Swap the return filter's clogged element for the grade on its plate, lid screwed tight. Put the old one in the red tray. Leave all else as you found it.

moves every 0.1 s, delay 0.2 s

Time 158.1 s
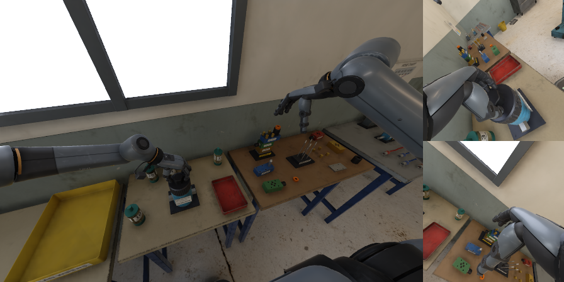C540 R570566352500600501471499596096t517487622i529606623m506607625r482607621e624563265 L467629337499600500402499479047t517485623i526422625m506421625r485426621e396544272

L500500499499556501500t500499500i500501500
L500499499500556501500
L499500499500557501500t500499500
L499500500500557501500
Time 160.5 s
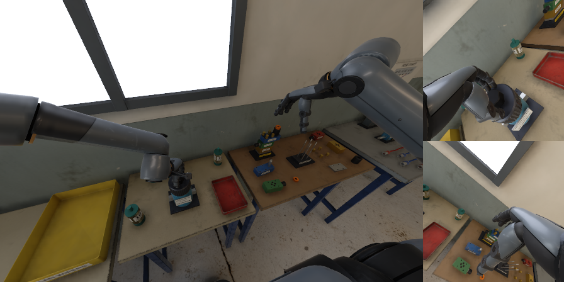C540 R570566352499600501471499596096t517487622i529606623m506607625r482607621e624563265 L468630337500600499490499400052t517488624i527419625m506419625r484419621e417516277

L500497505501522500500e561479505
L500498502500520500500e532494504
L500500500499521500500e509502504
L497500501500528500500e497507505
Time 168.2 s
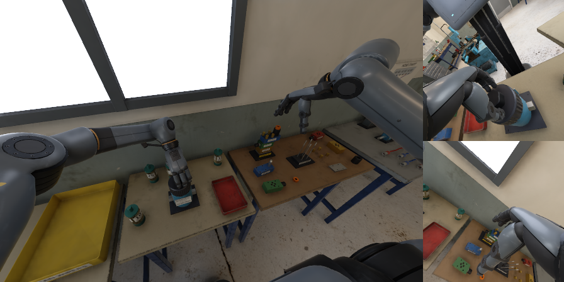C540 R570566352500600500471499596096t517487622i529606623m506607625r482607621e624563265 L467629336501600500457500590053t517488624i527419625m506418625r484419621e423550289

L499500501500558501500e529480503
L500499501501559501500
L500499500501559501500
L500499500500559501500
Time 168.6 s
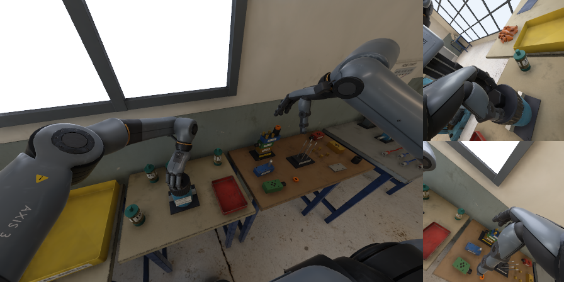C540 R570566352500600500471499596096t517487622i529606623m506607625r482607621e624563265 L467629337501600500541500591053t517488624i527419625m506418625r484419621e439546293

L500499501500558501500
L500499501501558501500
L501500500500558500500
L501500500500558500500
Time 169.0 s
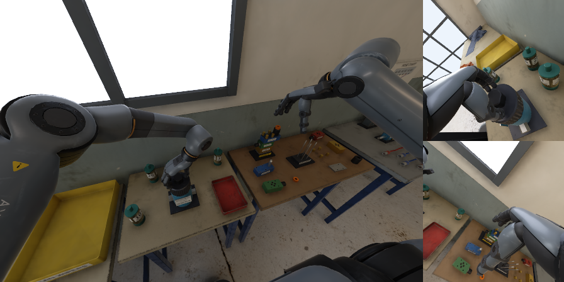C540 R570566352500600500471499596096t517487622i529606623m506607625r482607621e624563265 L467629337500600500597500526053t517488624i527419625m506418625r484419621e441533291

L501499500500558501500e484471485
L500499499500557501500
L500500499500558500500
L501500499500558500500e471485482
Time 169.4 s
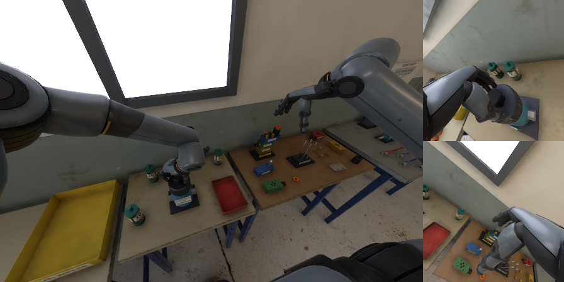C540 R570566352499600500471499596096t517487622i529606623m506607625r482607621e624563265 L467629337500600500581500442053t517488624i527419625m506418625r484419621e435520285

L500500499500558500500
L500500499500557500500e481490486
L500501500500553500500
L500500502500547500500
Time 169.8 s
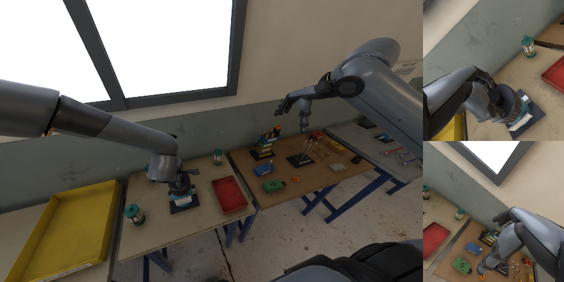C540 R570566352499600500471499596096t517487622i529606623m506607625r482607621e624563265 L468629337500600500508500400053t517488624i527419625m506418625r484419621e424513278

L500498504501545499500e546488506
L501497503500549500500e521504508
L499501500499552500500
L496502500499545500500
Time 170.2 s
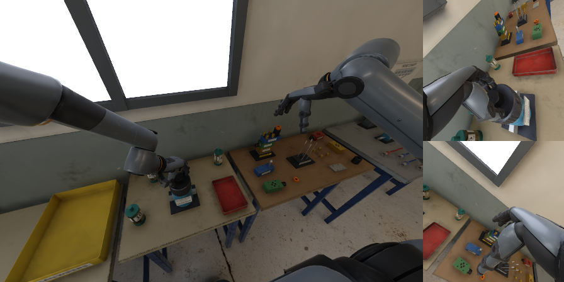C540 R570566352500600500471499596096t517487622i529606623m506607625r482607621e624563265 L468629337500600501437501422053t517488624i527419625m506418625r484419621e435507277

L496502500500532500500
L499501500500516500500
L501500500500505500500
hold
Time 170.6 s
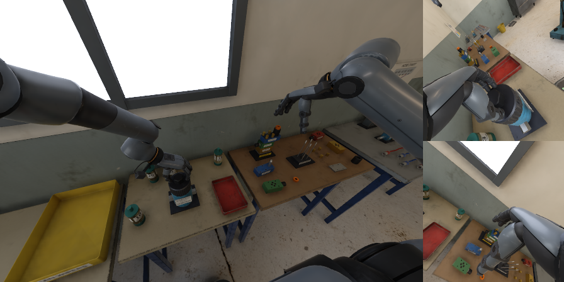C540 R570566352500600500471499596096t517487622i529606623m506607625r482607621e625563265 L468629337501600500403501476053t517488624i527419625m506418625r484419621e437513281

hold
L499500500500499501500t500496500i500503500m500504500r500504500
L498500500t500491500i499509500m500510500r501509500
L499499499500499500500t500488500i499512500m500513500r501512500
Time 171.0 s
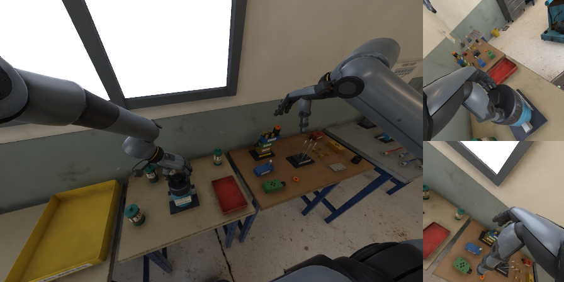C540 R570566352499600500471499596096t517487622i529606623m506607625r482607621e624563265 L467629337501600500402500481053t517488624i527419625m506418625r484419621e436514282

Lt500489500i499513499m500513499r501513500
Lt500490500i499507499m500501499r501506500
L500500500t501493498m500504498r500504500
Lt503476492i499513496m500508496
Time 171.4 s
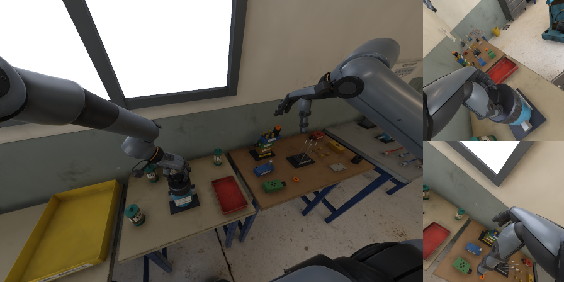C540 R570566352499600500471499596096t517487622i529606623m506607625r482607621e624563265 L467629337500600500402500479034t517479624i526429625m506428626r485431621e436513282

Lt504463485i498521493m500514495
Lt503470490i499517495m500511497
L500499501500498500500i499518495m500513497r500502500
L501499501500488500500t503470490
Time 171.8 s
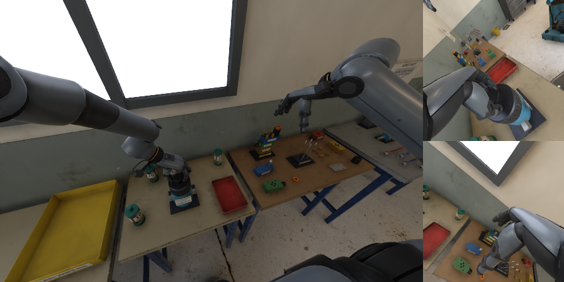C540 R570566352500600500471499596096t517487622i529606623m506607625r482607621e624563265 L467630337500600500402500479031t517477623i526430625m506428625r486435621e437513282

L501499501500476500500t504466488i498521494m500514496
L501499501500461500500t505462485i498523493m500515495
L501499501500449500500t506458482i498525491m500516494
L501499502501445500500
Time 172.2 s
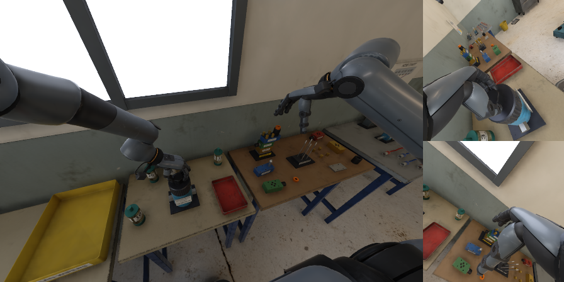C540 R570566352500600500471499596096t517487622i529606623m506607625r482607621e624563265 L467629337500600499407500463031t516477623i526431625m506428625r486437621e436511281

L501499501500445500500
L500499501500445500500e472512499
L499499501500444499500
L498499501500444499500e512511512
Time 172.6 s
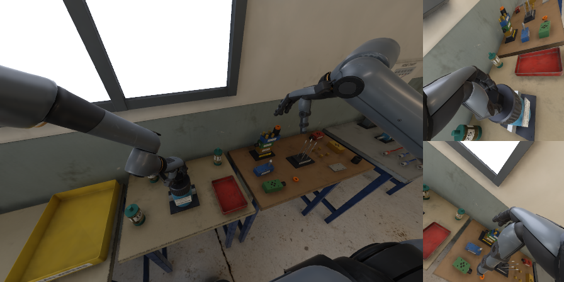C540 R570566352499600500471499596096t517487622i529606623m506607625r482607621e624563265 L468629337500600500461500408031t515477623i526431625m506428625r486437621e430508277

L498499501500444500500
L497499500500444501500
R498500500 L496499499500443500500
L496499499500444500500
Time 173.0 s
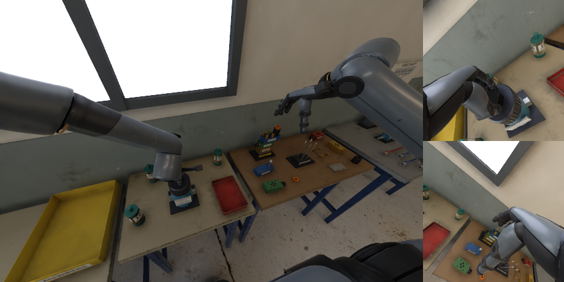C540 R570566352500600500471499596096t517487622i529606623m506607625r482607621e624563265 L468629337501600500542499409031t515477623i526431625m506428625r486437621e431513281

L496499498500444500500e518524513
L496499497500444500500e515526512
L496499496499444500500t508458482m500517494e509528511
L497499496499444499500
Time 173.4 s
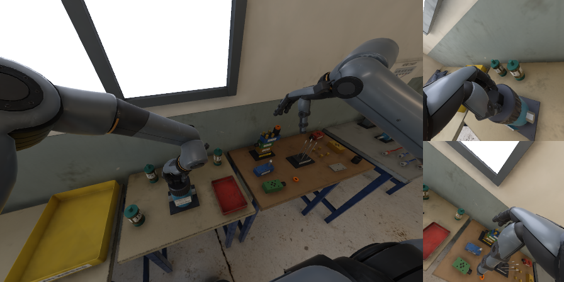C540 R570566352500600500471500596096t517487622i529606623m506607625r482607621e624563265 L467629337501600501596500472031t515477623i526431625m506428625r486437621e441522287

L497499495500443499500
L498500495500444500500
R501499497 L499500496500444500500
R501499497 L499500496500444500500
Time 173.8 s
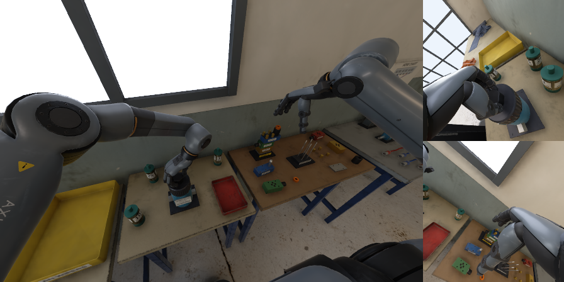C540 R570566352500600500471500596096t517487622i529606623m506607625r482607621e624563264 L467629337501600501585499553031t518477623i526431625m506429625r486437621e443535291

L499500496500444499500
L499500496500443499500e471509496
L500500496500443499500e465502493
L500500497500443500500
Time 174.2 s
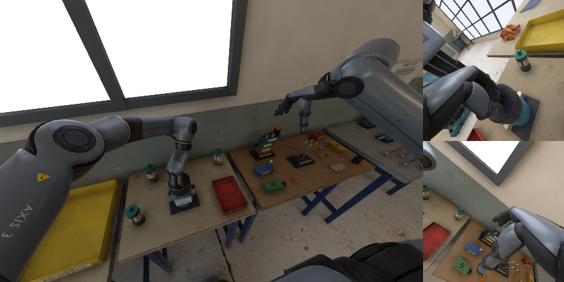C540 R570566352499600500471500596096t517487622i529606623m506607625r482607621e624563264 L467629337500600500517500599031t518477624i526431625m506430625r486437621e437547292

L500500497500443500500
L500500498501443499500
L500500499501444499500
L501500499501444499500e459482472
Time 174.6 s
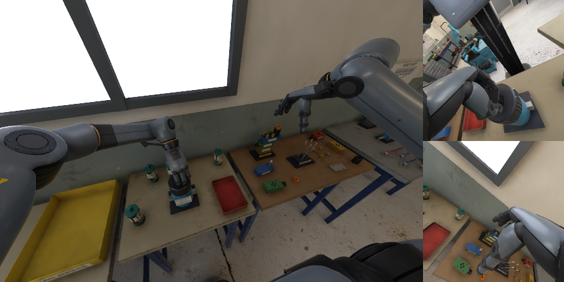C540 R570566352499600500471500596096t517487622i529606623m506607625r482607621e624563265 L467629337499600500437500578030t517477623i526431625m506429625r486437621e420546288

L501500500501443500500
L500500500501442500500t505458481
L500500501501444500500
L500500501501454499500
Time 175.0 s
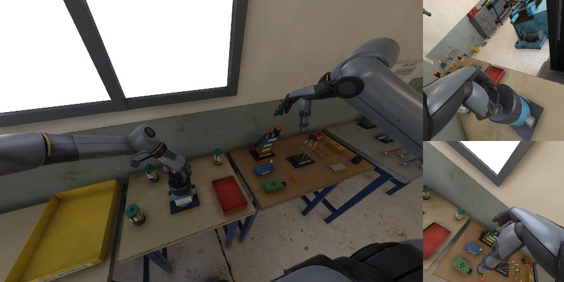C540 R570566352500600500471499596096t517487622i529606623m506607625r482607621e624563265 L468629337499600499400499505030t517477623i526431625m506429625r486437621e404539277

L500499501501466499500
L499496501501481500500
L499492501
L500492500
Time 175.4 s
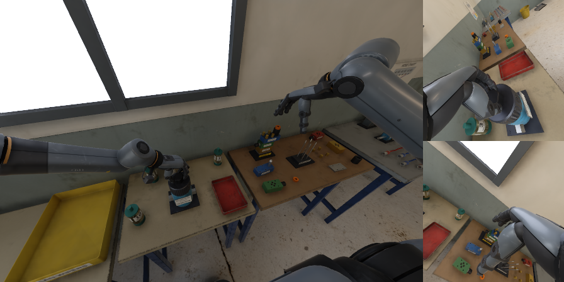C540 R570566352499600500471499596096t517487622i529606623m506607625r482607621e624563265 L467629337500600499420500440030t516477623i526431625m506429625r486437621e400528271

hold
hold
hold
hold
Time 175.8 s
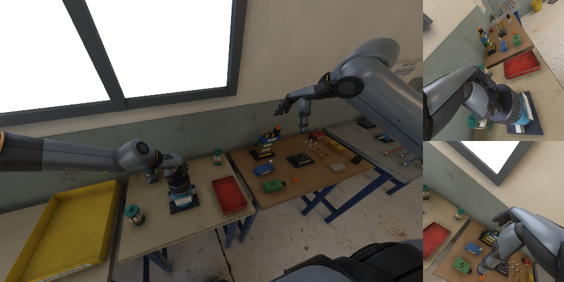C540 R570566352500600500471499596096t517487622i529606623m506607625r482607621e624563265 L467627337500600500423500436029t516476623i525432625m506428625r486437621e401525270

Re498509505
Re496518509 L500499500
Re493523513
Re491524515
Re489524516
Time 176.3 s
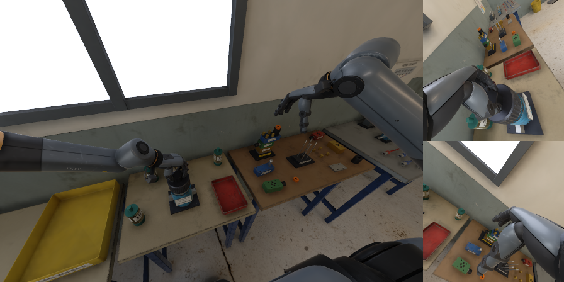C540 R570566352499600501471499596096t517487622i529606623m506607625r482607621e623567267 L467626337500600500423500436029t516476623i525432625m506428625r486437621e401525270

Re487524517
R494503498t500505501i499495501m500494500r500495500e489520513 L500494500
R484509497t500511502i499489501m500489500r501489500e494511507 L500486499
R473516495500499500500i499489501m500488500r501488500 L497474498
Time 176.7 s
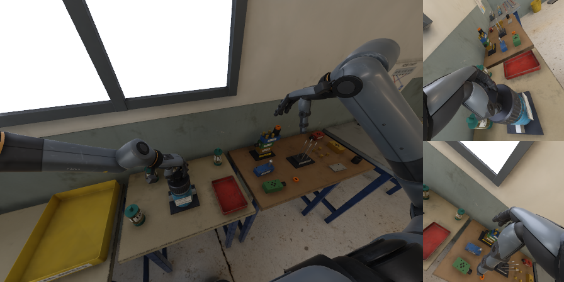C540 R570566352499600500471499596096t517487622i529606623m506607625r482607621e618578274 L467627337500600500423500436029t516476623i525432625m506428625r486437621e401525270

R462522493t500512500i499488500m500488500r501489500 L494461497
R455526491501498500500t500511500i499488500m500488500r501488500 L483460494
R452527491501497500500t500510500i499489500m500488500r501488500 L467469489t507460482
R451528491501497500500t500504500i500498500m500499500r501493500 L454482486499502500500
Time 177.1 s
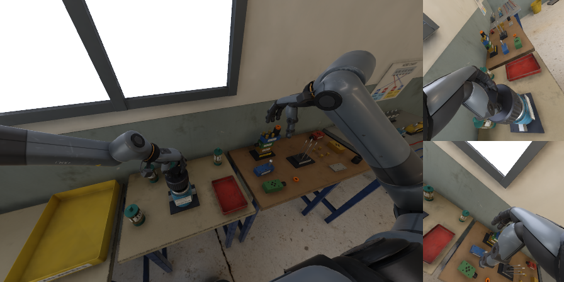C540 R559573350500600500470500596077t517499624i528593625m506594625r483594621e617580276 L466616337500600500423500436029t516476623i525432625m506427625r486437621e401518266

R451528492501497500500t501519499i499491500m500495500r500496500 L449492485499503500500e468514464
R457526494501496501500t500503500i500497500r500498500e484517517 L452498487500502500500e469522467
R466520495501496501500t500501500i500498500m500498500e465549520 L460500489500502500500e477519473
R472516495500497501500m500499500e462551517 L468499491500503500500e484516478
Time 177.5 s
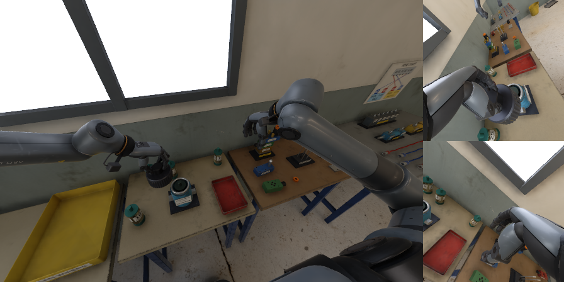C540 R538585347500600502466499594056t517511624i527583625m506585625r484583621e616578280 L449607332500600500421500438029t516476623i525432625m506428625r486437621e391517251

R473516495500497500500m500499500e474528512 L470498492500503501500e486515480
R467521494501496500500 L463498489500503501500
R458525492501495500500e481511512 L453498485500504500500
R453527491501494500500e476515513 L448498484500506500500
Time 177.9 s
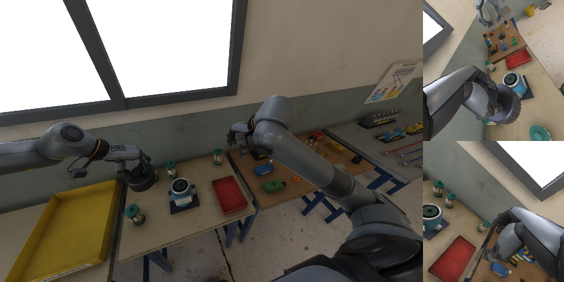C540 R525593345500600502462498592052t517512624i527581625m506582625r484581621e603595287 L434607327500600501419500441029t516476623i525432625m506428625r486437621e383525240

R451528492501494500500 L447498484501507500500
R452529493501495501500 L448498485501507500500
R454528493501496501500 L449498485500507500500
R454528492501496501500 L450498485500507500500
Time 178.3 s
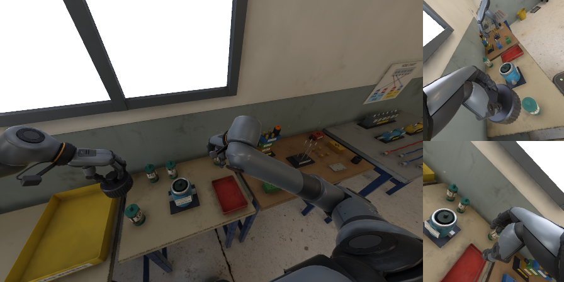C540 R505605342500600503454497589052t517512624i527581625m506581625r484581621e593600293 L413606321500600502415501448029t516476623i525432625m506428625r486437621e379529230

R453528492501497501500 L449498485500506501500
R453528492500498501500 L448498484500504501500
R455527492500498500500 L448498484500504500500
R464522493 L450497485500504500500
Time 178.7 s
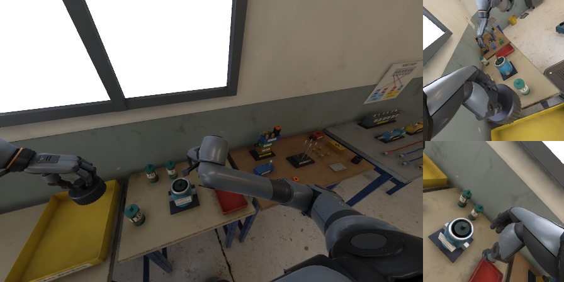C540 R484617339499600505449496586052t517512624i527581625m506581625r484581621e580605298 L390606315501600503410502457029t516476623i525432625m506428625r486437621e377532224

R474516495501499501500 L452497486
R487509498 L461498489500501501500
L473498492500501501500
L486498495
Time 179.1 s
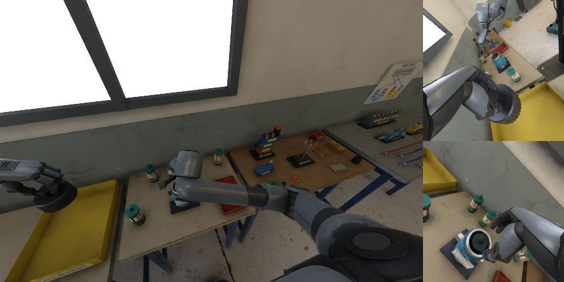C540 R469627336499600505448495585052t517512624i527581625m506581625r484581621e568608300 L368605308501600503408502461029t516476623i525432625m506428625r486437621e377534225

R501499500
hold
hold
R501507501t500502500i500498500m500498500r500498500
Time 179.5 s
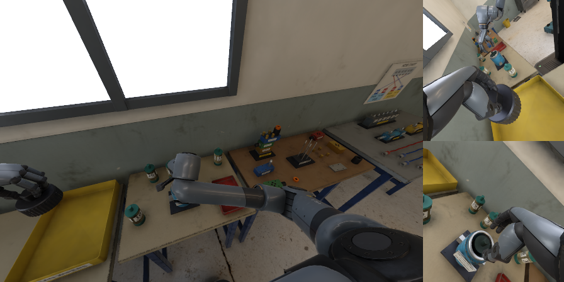C540 R467627336499600505447495585052t517512624i527581625m506581625r484581621e567608299 L360605306501600503408502462029t516476623i525432625m506428625r486437621e377536226

R501514503t500507500i499492500m500492500r501492500 Lt508460483m500519493
R501517503t500501500i500499500m500499500r501494500
R501516501t500512498i500494499m500497499r501494500
R501515500t500501500i500496500m500497500r500498500
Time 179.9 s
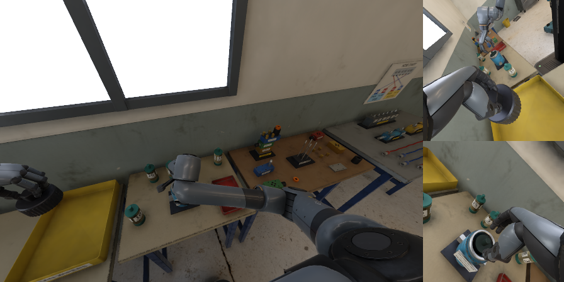C540 R467630337499600505447495585047t517514624i526578625m506578625r485579621e567609299 L360605306500600503408502462030t517476623i525432625m506428625r486437621e377536226

R501514500t500504500i500495500m500495500r500496500
R500508499t500502500i500497500m500496500
Rt501512498i500494499
R501500500499500500500t502527492i499485496m500493498
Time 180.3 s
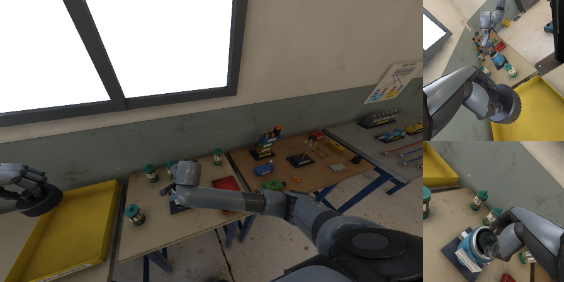C540 R467637337499600505447495585037t517520624i526573625m506574625r485573621e568610297 L360605306500600503408501462029t518476623i525432625m506428625r486437621e377536226

R501500500t499500500i500499500m500499500
Rt499491502i500505501
Rt499484504i501509502m500502501 Lt505460482
Rt500500502i500497501m500496501r500494500
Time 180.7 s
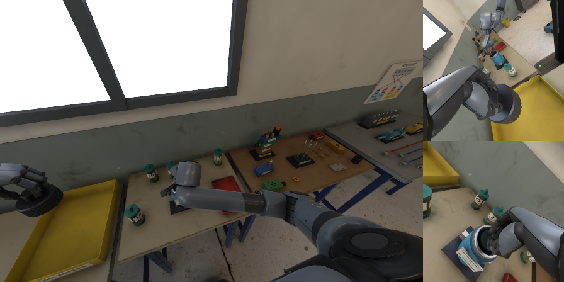C540 R467638337499600504447496585013t518536620i525563623m506568623r485571621e568611297 L360605306500600503408501462029t518476623i525432625m506428625r486437621e377536226

Rt500510500i499489500m500490500r501489500
Rt500513500i499488500m500488500r501488500
Rt501511498i500495499m500497499r501494500
Rt502521492i499490496m500496498r500497500
